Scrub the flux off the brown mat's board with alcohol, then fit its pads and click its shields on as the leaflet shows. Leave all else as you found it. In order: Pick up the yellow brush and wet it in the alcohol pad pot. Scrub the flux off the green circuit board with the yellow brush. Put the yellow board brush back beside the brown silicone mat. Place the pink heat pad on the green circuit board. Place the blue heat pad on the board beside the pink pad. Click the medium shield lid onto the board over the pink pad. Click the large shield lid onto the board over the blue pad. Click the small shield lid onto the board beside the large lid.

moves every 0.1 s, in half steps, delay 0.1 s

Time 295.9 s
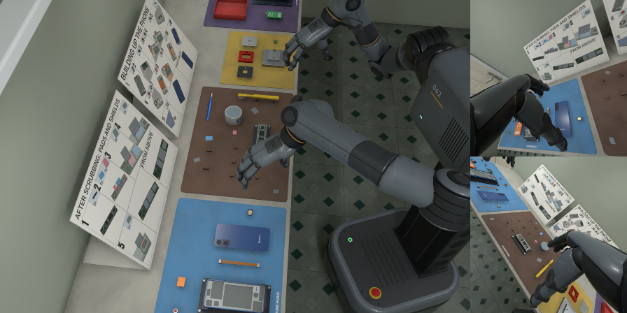C554 R555756524501600500404501472096t517487622i529606624m506607625r482607621e624778546 L516754422500600500596500528096t517513622i529394623m506393625r482393621e596688361

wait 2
R499500496500496500500
R499502488497490500500
R497504482496484501500e502502499
R498506477494480502500e504500499
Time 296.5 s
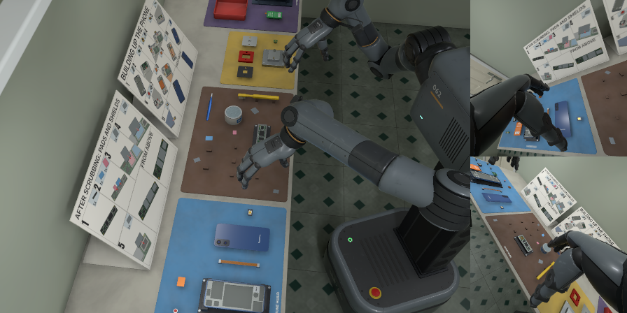C554 R555756522501600499406500467096t517487622i529606624m506607625r482607621e623779546 L516754422500600500596500528096t517513622i529394623m506393625r482393621e596688361

R499508471491474501500e504500499
R499508464488468501500e502502499
R498506457485462503500e500502497
R498506452481460504500e502504496
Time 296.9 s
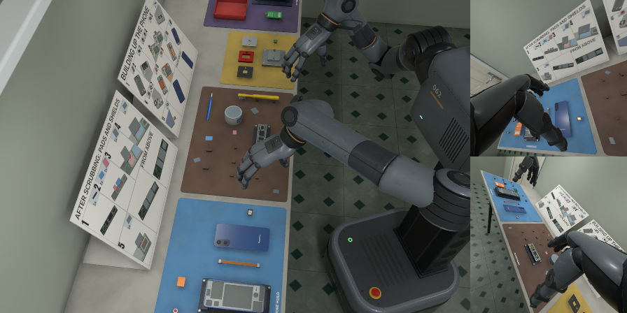C554 R554757515500600492415496448096t517487622i529606623m506607625r482607621e624779546 L516754422500600500596500528096t517513622i529394623m506393625r482393621e596688361

R500506448476458505500e504504495
R503502446471456508500e506504495
R504498443465454510500e506504495
R502496444460456509500e505504494
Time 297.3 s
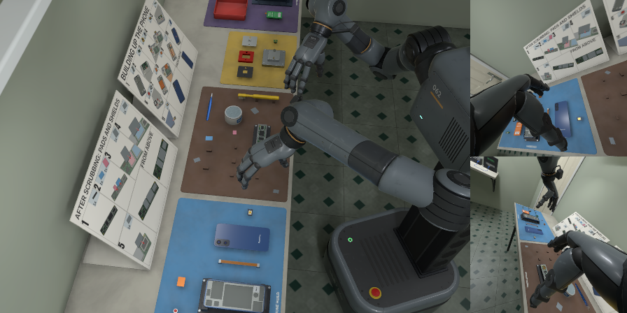C554 R554758503501596473437479425096t517487622i529606623m506607625r482607621e624779545 L516754422500600500596500528096t517513622i529394623m506393625r482393621e596688361

R501492447455460510500e505506494
R497488451449464512500e507506493
R491486457444470511500e507506493
R484484464440478509500e510506493
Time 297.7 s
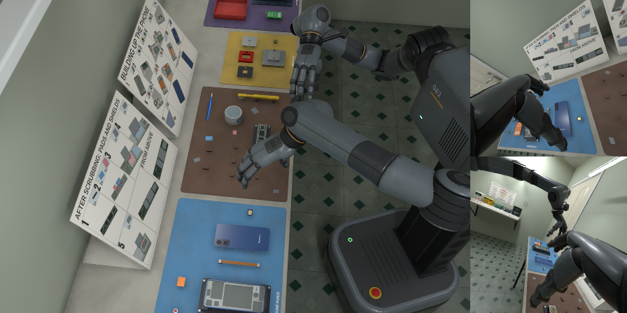C554 R553755491505581442463447423096t517487622i529606623m506607625r482607621e625780544 L516754422500600500596500528096t517513622i529394623m506393625r482393621e596688361

R476486473437488506500e510506493
R461490484437498501500e510504493
R447494494437510498500e509504496
R431500507440522496500e509502499
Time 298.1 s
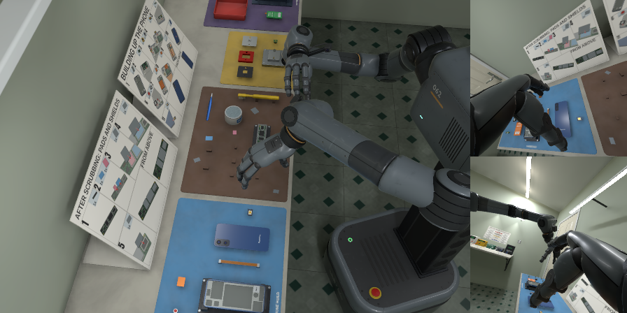C554 R546751485506546412470416454096t517487622i529606623m506607625r482607621e627781543 L516754422499600500596501528096t517513622i529394623m506393625r482393621e596688361

R419508521448534493500e508498504
R407514535456544487500e504494509
R396516548467550482500e502488516
R388518561476556478500e496482522
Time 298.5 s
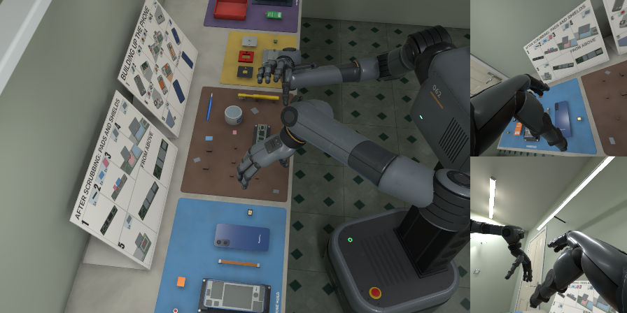C554 R527752491482512402458409497096t517487622i529606623m506607625r482607621e628781544 L516754422500600500596500528096t517513622i529394623m506393625r482393621e596688361

R385518570487556472500e492474530
R389520572497554465500e488468535
R400518567505550462500e485464538
R415524556511542457500e485460538
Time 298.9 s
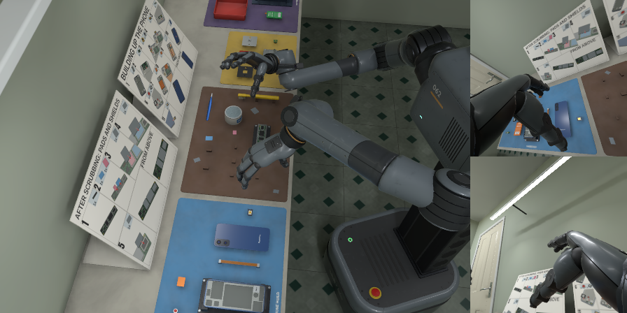C554 R501756507448513415443422524096t517487622i529606623m506607625r482607621e625775550 L516754422500600500596501528096t517513622i529394623m506393625r482393621e596688361

R433534541518532453500e481456536
R454544525524520448500
R475556510529510445500e481454531
R498564501534502444500e481456526
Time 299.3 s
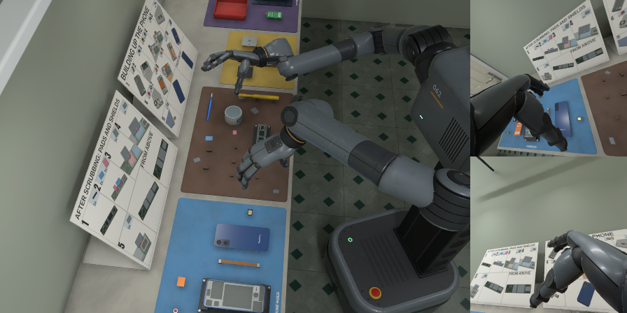C554 R488767515444544430422443527096t517487622i529606623m506607625r482607621e621765559 L516754422499600500596501528096t517513622i529394623m506393625r482393621e596688361

R521570492539490445500e483454524
R543572494546478447500e482452523
R558566502551466454500e481452521
R565552512549456462500e483456517
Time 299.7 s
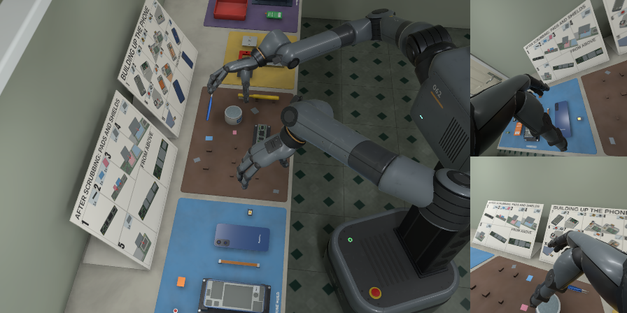C554 R495784514476580445404474504096t517487622i529606623m506607625r482607621e617755564 L516754422500600500596500528096t517513622i529394623m506393625r482393621e596688361

R562536522545452473500e484464512
R553522529540450484500e486472508
R546512533535448490500e487476507
R537504535528448495500e488482504
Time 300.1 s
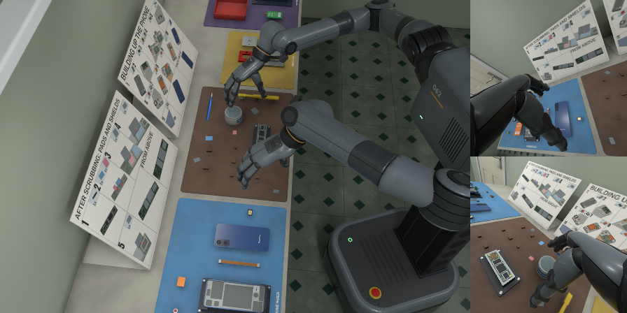C554 R510792519507595470407496464096t517487622i529606623m506607625r482607621e614747567 L516754422500600500596500528096t517513622i529394623m506393625r482393621e596688361

R532498534522450499500
R526494533517452503500
R523492532515454504500
R521488529512454506500
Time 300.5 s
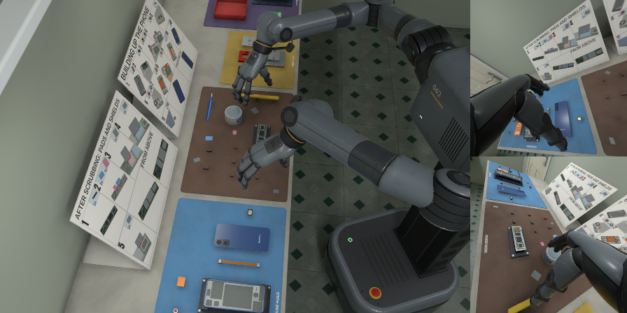C554 R517792526514598489427503432096t517487622i529606623m506607625r482607621e613744568 L516754422500600500596500528096t517513622i529394623m506393625r482393621e596688361

R519488526507456507500
R516488523505460506500
R514486519503462508500
R514486517503464508500e497488502
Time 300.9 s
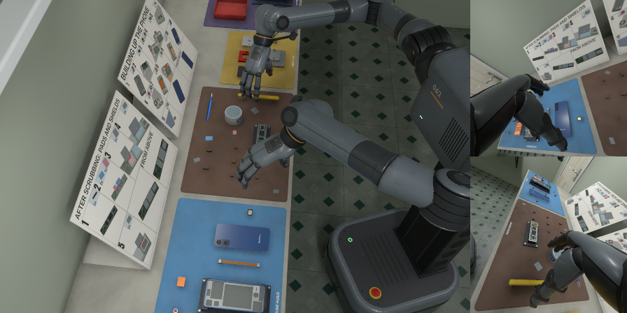C554 R521789532510599499452504412096t517487622i529606623m506607625r482607621e612743568 L516754422500600500596500528096t517513622i529394623m506393625r482393621e596688361

R513488515502468506500e495484504
R513488511499470506500
R509488509499474506500
R507490510499478506500
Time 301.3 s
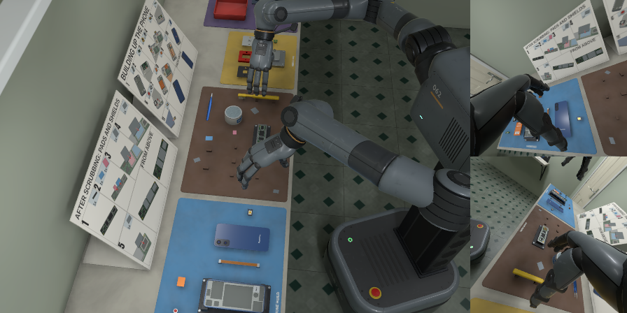C554 R524786535504600501474502403096t517487622i529606623m506607625r482607621e611741568 L516754422500600500596500528096t517513622i529394623m506393625r482393621e596688361

R507492507498482504500e498494501
R506494505498486504500e501494502
R504496502500490503500e498494501
R503498500
